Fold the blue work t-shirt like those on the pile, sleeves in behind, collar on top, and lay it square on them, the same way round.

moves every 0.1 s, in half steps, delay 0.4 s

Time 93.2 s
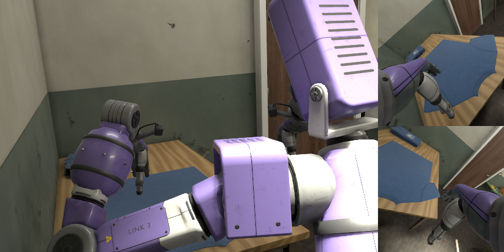C513 R556574457500600500498500600096t515488623i521606624m504606625r487607622e628522455 L460580458500600500502500400096t515512623i521394624m504394625r487393622e442586386

hold
R500494500e497504505 L500494500
R500480500e495506512 L500480500e501486504
R500464500502500500500e493498512 L500462500e501472506
R500452498e494486510 L500450500502500500500e499458506
R500446498e495480505 L500446500e497452505
R500454500e499478502 L502454500e499456502
R500460500e500476500 L500460500e500460500
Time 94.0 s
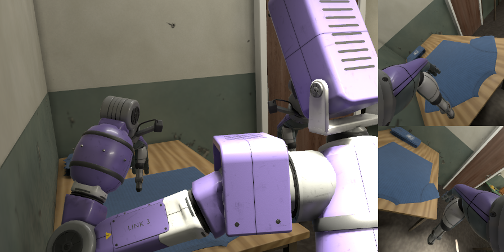C513 R556569457500600501498499600096t515488623i521606624m504606625r487607622e627522457 L460575458500600500502500400096t515512623i521394624m504394625r487393622e442582387

R500470500e499482502 L500470500e502468500
R500482502498500500500e499488504 L500482500498500500500e506478499
Re501500504
R500502502 L500502502
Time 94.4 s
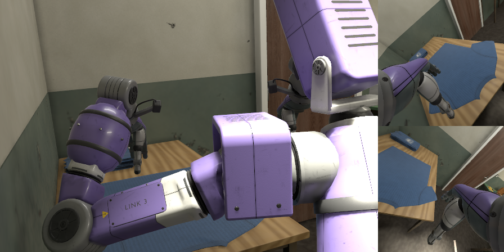C513 R556559456500600501498499600096t515488623i521606624m504606625r487607622e626519457 L460566458500600501502501400096t515512623i521394624m504394625r487393622e441574388

hold
hold
hold
hold
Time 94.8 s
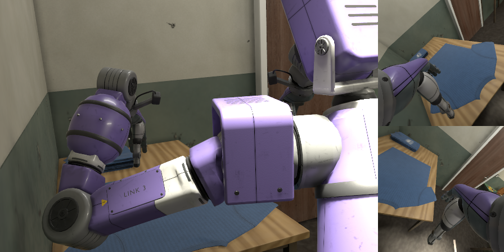C513 R556556457500600500498500600096t515488623i521606624m504606625r487607622e626516458 L460563458500600499502499400096t515512623i521394624m504394625r487393622e442569387

B500499501
B501498502
B502496504
R500500500 B502495505
B502494506
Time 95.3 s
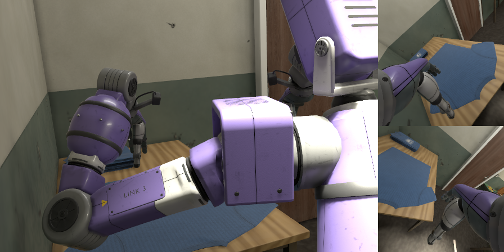C513 R556556457500600500498500600096t515488623i521606624m504606625r487607622e626516458 L460563458500600499502499400096t515512623i521394624m504394625r487393622e442569387

B503492507
B504491508
B504490509
B504489511
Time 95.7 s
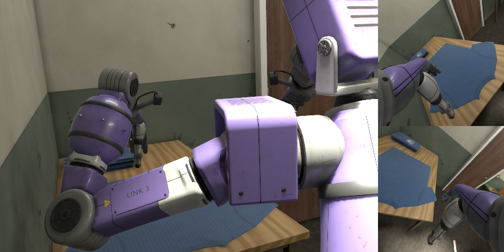C513 R556556457500600500497500600096t515488623i521606624m504606625r487607622e627516459 L461563457500600500503500400096t515512623i521394624m504394625r487393622e444569387

B505488512
B506487513
B506486514
B506484515
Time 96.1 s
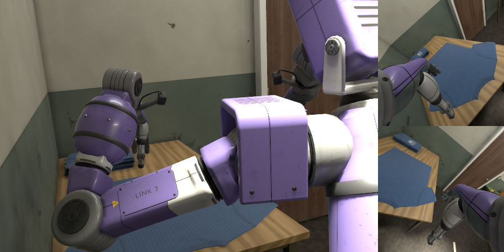C513 R558556459500600500494500600096t515488623i521606624m504606625r487607622e629516463 L463563456500600500506500400096t515512623i521394624m504394625r487393622e448569385

B507483516
B508481518
B508481519
B508479520
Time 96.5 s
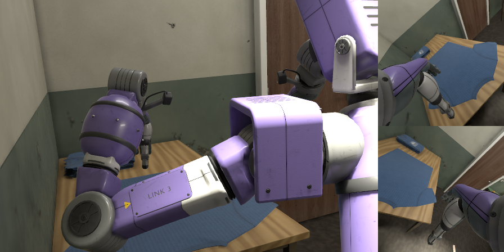C513 R560556461500600500490500600096t515488623i521606624m504606625r487607622e630516467 L465563455500600500510500400096t515512623i521394624m504394625r487393622e452569383

B509478520
B509477521
B510477523
B510476524
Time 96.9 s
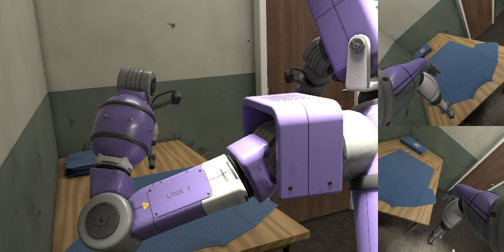C513 R563556464500600500485500599096t515488623i521606624m504606625r487607622e633516474 L468563453500600500515500401096t515512623i521394624m504394625r487393622e459569381

B511475525
B511474525
B512472526
B512471527
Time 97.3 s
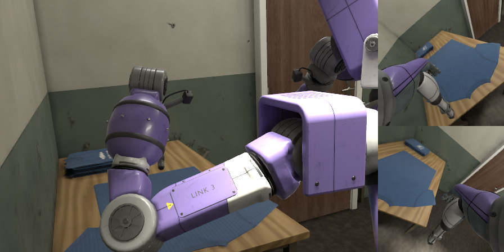C513 R567556469500600500478500598096t515488623i521606624m504606625r487607622e635516483 L473563450500600500522500402096t515512623i521394624m504394625r487393622e469569378

B512471528
B513470529
B513470530
B513469531
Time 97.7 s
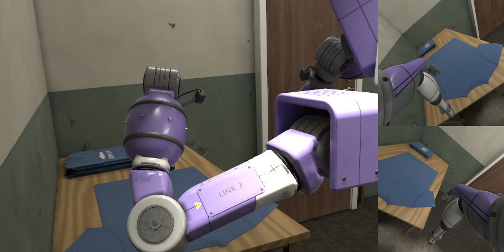C513 R571556474500600500470500596096t515488623i521606624m504606625r487607622e638516493 L478563448500600500530500404096t515512623i521394624m504394625r487393622e480569376

B513468531
B514466532
B515465533
B515465533
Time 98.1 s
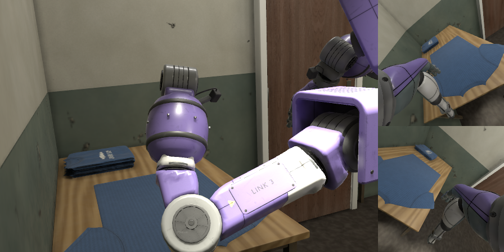C513 R574556480500600500462500592096t515488623i521606624m504606625r487607622e639516506 L485563446500600500538500408096t515512623i521394624m504394625r487393622e493569374

B515465534
B516464535
B516464535
B516464535
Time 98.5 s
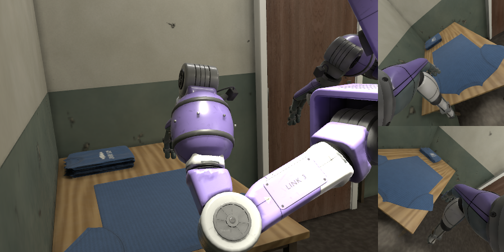C513 R578556487500600500453500588096t515488623i521606624m504606625r487607622e640516519 L492563445500600500547500412096t515512623i521394624m504394625r487393622e507569374

B516463536
B516463536
B516462537
B517461538
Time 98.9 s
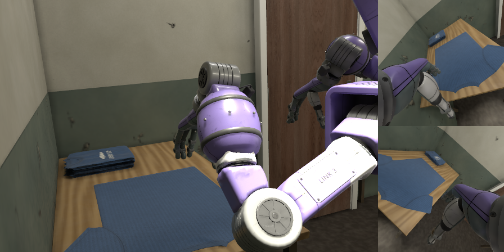C513 R580556496500600500444500583096t515488623i521606624m504606625r487607622e639516534 L500563444500600500556500417096t515512623i521394624m504394625r487393622e522569375

B517462537
B517461538
B516461538
B517460539
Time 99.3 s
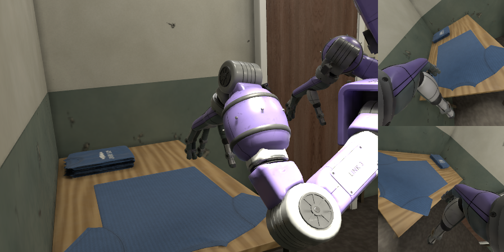C513 R582556504500600500434500576096t515488623i521606624m504606625r487607622e636516549 L508563444500600500566500424096t515512623i521394624m504394625r487393622e538569378

B517460538
B518459539
B517461538
B517460539
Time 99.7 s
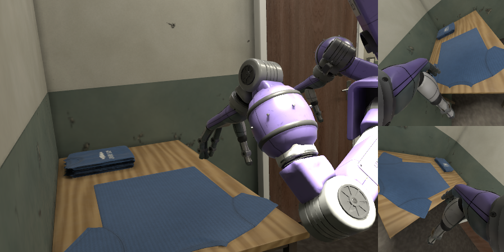C513 R583556514500600500426500567096t515488623i521606624m504606625r487607622e632516564 L517563445500600500574500433096t515512623i521394624m504394625r487393622e554569383

B518460540
B518459539
B517460538
B517461538
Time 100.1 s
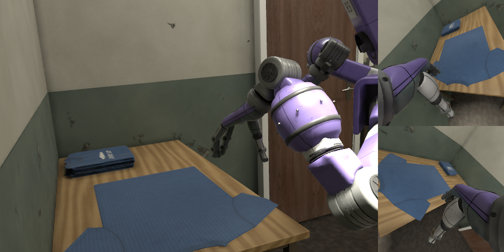C513 R583556524500600500419500558096t515488623i521606624m504606625r487607622e625516579 L525563447500600500581500442096t515512623i521394624m504394625r487393622e570570390

B517461539
B517461538
B517460539
B517460538
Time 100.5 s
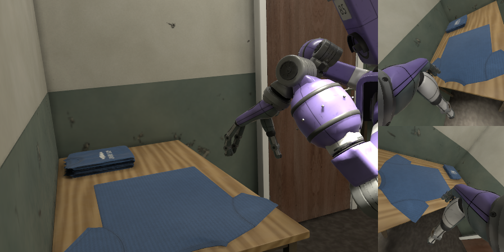C513 R582556533500600500412500548096t515488623i521606624m504606625r487607622e617516594 L534563451500600500588500452096t515512623i521394624m504394625r487393622e585570399

B517461537
B517462537
B517461538
B516462537
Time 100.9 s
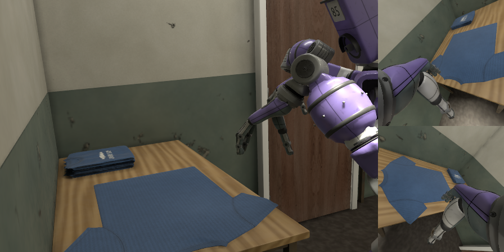C513 R579556542500600500407500537096t515488623i521606624m504606625r487607622e607516606 L542563454500600500593500463096t515512623i521394624m504394625r487393622e598570410

B516463536
B516463536
B516464535
B516463535
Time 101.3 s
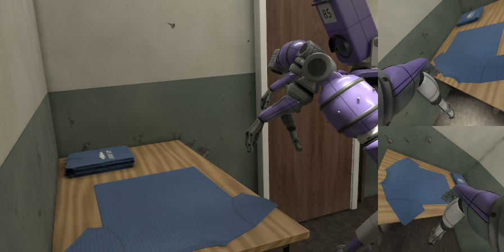C513 R576556551500600500403500526096t515488623i521606624m504606625r487607622e596516618 L548563459500600500597500474096t515512623i521394624m504394625r487393622e610569422

B515464534
B515465534
B515466534
B514467532
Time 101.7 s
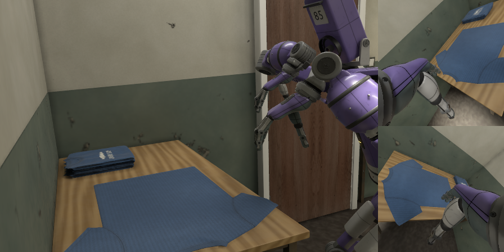C513 R572556559500600500401500515096t515488623i521606624m504606625r487607622e584516628 L555563465500600500599500485096t515512623i521394624m504394625r487393622e620569434

B514467531
B514468531
B513469530
B512470530
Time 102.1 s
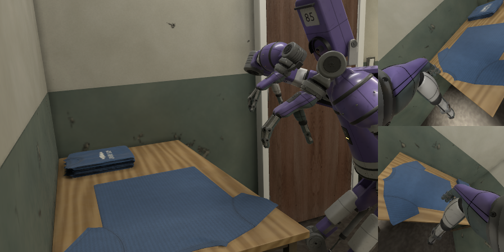C513 R567556566500600500400500505096t515488623i521606624m504606625r487607622e572516635 L560563470500600500600500495096t515512623i521394624m504394625r487393622e628569447

B513470529
B512471527
B512472527
B511473526
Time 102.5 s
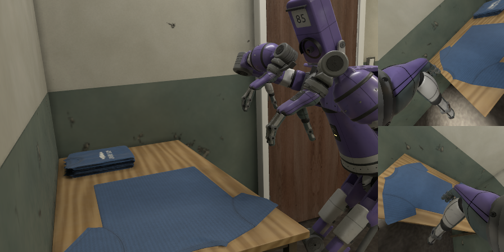C513 R562556572500600500400500495096t515488623i521606624m504606625r487607622e560516642 L564563476500600500600500505096t515512623i521394624m504394625r487393622e634569459

B511474525
B511475525
B510476524
B510476522
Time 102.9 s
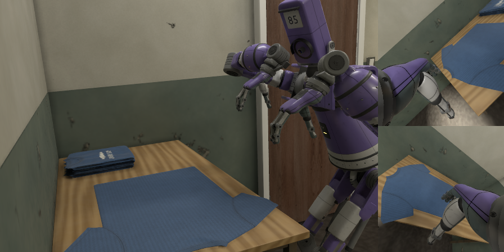C513 R557556577500600500401500486096t515488623i521606624m504606625r487607622e547516647 L568563482500600500599500514096t515512623i521394624m504394625r487393622e640569473

B509478521
B508479520
B508481519
B508482518
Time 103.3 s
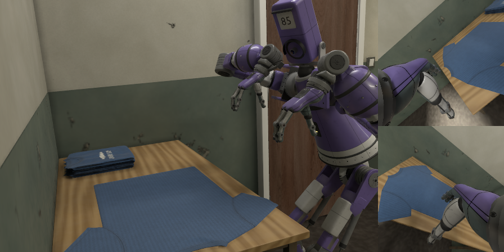C513 R552556581500600500402500479096t515488623i521606624m504606625r487607622e537516650 L570563487500600500598500521096t515512623i521394624m504394625r487393622e643569483

B507482517
B507483516
B506485515
B506486513
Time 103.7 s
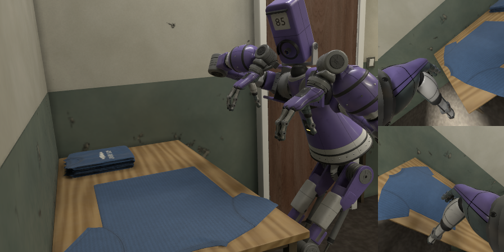C513 R548556583500600500404500473096t515488623i521606624m504606625r487607622e529516651 L572563491500600500596500527096t515512623i521394624m504394625r487393622e645569492

B505487512
B505488511
B504489510
B504491509
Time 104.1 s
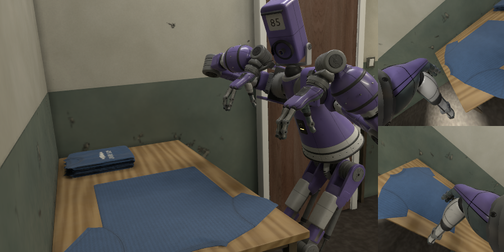C513 R545556585500600500405500469096t515488623i521606624m504606625r487607622e523516653 L573563494500600500595500532096t515512623i521394624m504394625r487393622e645569498

B503492508
B503493507
B502495505
B502496504
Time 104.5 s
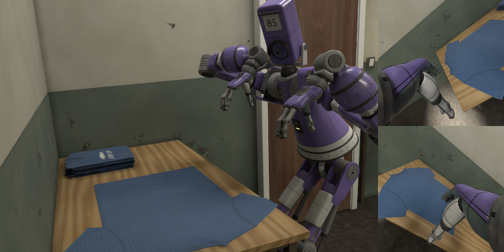C513 R543556587500600500406500466096t515488623i521606624m504606625r487607622e520516653 L573563496500600500594500534096t515512623i521394624m504394625r487393622e646569502

B501497503
hold
hold
hold
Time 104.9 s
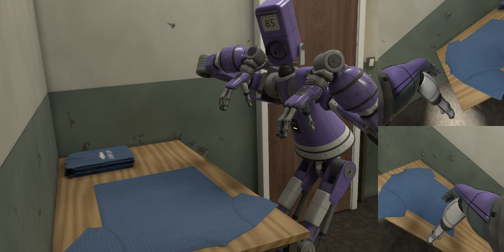C513 R542556588500600500407500464096t515488623i521606624m504606625r487607622e517516653 L574563497500600500593500536096t515512623i521394624m504394625r487393622e646569505

hold
hold
R486506510t500501501i500499501m500498500r500498500e499494523 L493510506t500499500i500501500m500502500r500502500e509496502
R469514518t500507501i500493501m500493500r500493500e499488546 L486520510t500493501i500507501m500507500r500507500e515494503
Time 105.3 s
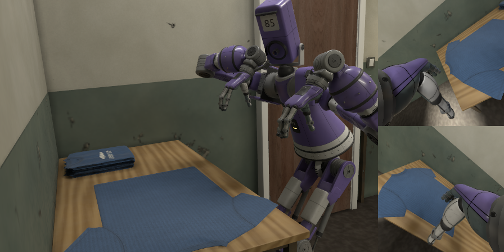C513 R542556588500600500407500464096t515488623i521606624m504606625r487607622e516516653 L574563497500600500593500536096t515512623i521394624m504394625r487393622e646569505

R459518524t500511501i500488501m500488500r500488500e497492556 L480524513t500488501i500512501m500512500r500512500e509498502
R456522529500502500500t500514501i500486501m500488500r500488500e493508555 L479528513t500485501i500514501m500512500r500512500e505504503
R452526530t500513500i500488500m500488500r500488500 L475532516500502502500t500487500i500512500m500512500r500512500
R448530531t500512500i500489500m500488500r500488500 L476536518t500488500i500511500m500512500r500512500
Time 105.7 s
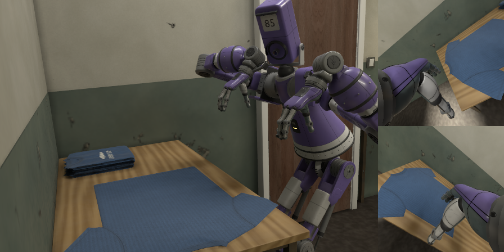C513 R540557589500600500407500464096t515489623i521604625m504605625r487605622e516516655 L573564498501600500593499536096t515511623i521396625m504395625r487395622e647569506

R446532534t500513500i500490500m500488500r500488500 L474538519t500494500i500510500m500512500r500512500
R443538538t500511500i500489500m500488500r500488500 L472542519500502500500t500494500i500505500m500505500r500505500
R444540540500502500500t500505500i500498500m500499500r500495500 L473546523t499500500i500500499r500504500
R444544542t501517497i500491498m500496499r500496500 L475548525t500491499i500504499m500502499
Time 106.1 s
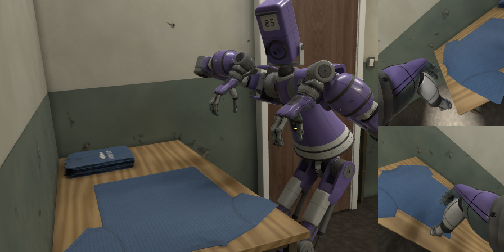C513 R530562595500600500407500464068t515505624i521587626m504590625r488590622e515518668 L568571501500600500593500536068t515494624i521412626m504410625r488410622e649569506

R446548542t500501500i500498500m500497500 L475550525t500499500i500502500m500502500e495520505
R449550543t500507499i500493499m500495499 L477548524t501495500i500504500m500502500e493522506
R451554545t499494501i500502500m500498500 L479552526t500501500i500499500
R457554543i500502500 L482552527i500499500
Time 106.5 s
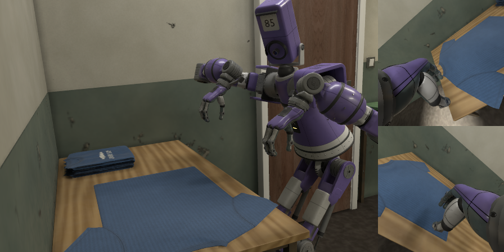C513 R517571603500600500406501465047t515517624i521578626m504580625r488578622e514526681 L562581506501600500594499535055t515488624i521419625m504418625r488419622e649571507

R462556546 L485554530
R466558545 L487552530500502502500
R468562545e526526547 L489552529
R470564544e526524541 L490554527
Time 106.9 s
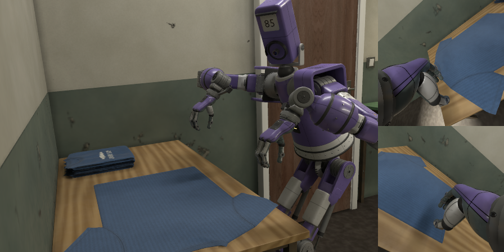C513 R506582613501600500406501465038t515522624i521573625m504575625r488576622e517535695 L557592511500600500594500535049t515484624i521422625m504420625r488420622e648574508

R473564541e525524537 L490554527
R474566539 L492552527
R476566539 L492550527
R480562536 L493546524
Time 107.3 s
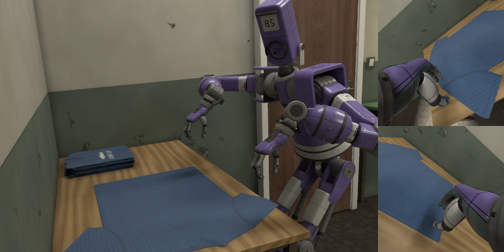C513 R499595623500600500406501465042t515519624i521575625m504575625r488576622e522542706 L555604518500600500594500534050t515485624i521421625m504420625r488420622e648579510

R481560533 L495544522
R482558529 L497542521
R486556528 L496540519
R490550525 L498536519
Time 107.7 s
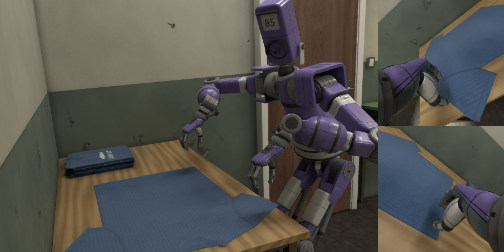C513 R493610632500600501406501465042t515519624i521575625m504575625r488576622e527548714 L553615524500600500594500534050t515485624i521421625m504420625r488420622e647584514

R491544521 L500532516
R494538518 L499526513
R497522511 L500514508
L500504502
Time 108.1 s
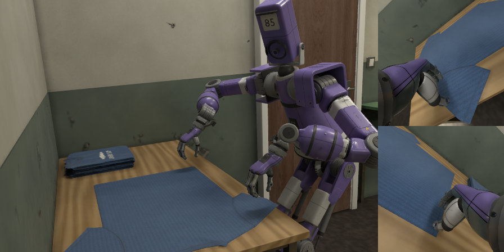C513 R490622638500600500406500465042t515519624i521575625m504575625r488576622e530552717 L552624528500600500594500534050t515485624i521421625m504420625r488420622e647590518

hold
hold
hold
hold
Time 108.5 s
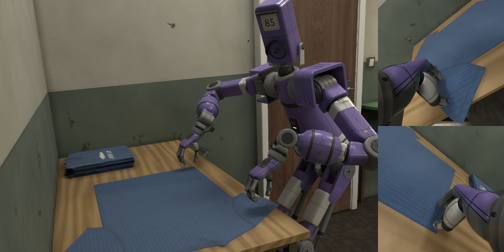C513 R488629641500600500406500465042t515519624i521575625m504575625r488576622e532554718 L552629531500600500594500534050t515485624i521421625m504420625r488420622e647593520

R500508498 L500506500
R500514498 L500514500
R500518500 L500520500
R500522502 L500522500
R500524502 L500522500
R500522500 L500522500
